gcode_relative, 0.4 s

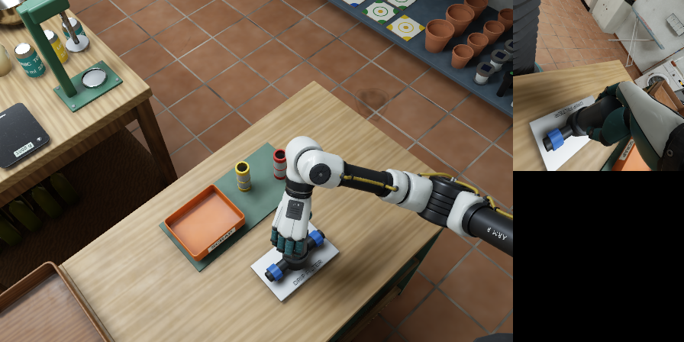R 443 -387 986, 0 0 -100, 25 97 0, 46, tips 15 18 124, 21 78 125, 4 80 125, -12 73 122, -28 75 109. Base. Camera 472 70 2012, 6 -53 -84, -100 -3 -5

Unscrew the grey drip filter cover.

G91 G1 X1.0 Y-0.3 Z0.1 A0.2 B-0.2 C1.9 S52.8
M100 (thumb) 2.0 -31.9 8.2
M100 (index) 1.4 19.9 3.0
M100 (middle) -0.2 15.6 2.8
M100 (ring) 0.0 5.2 0.0
M100 (little) -0.1 5.1 0.0
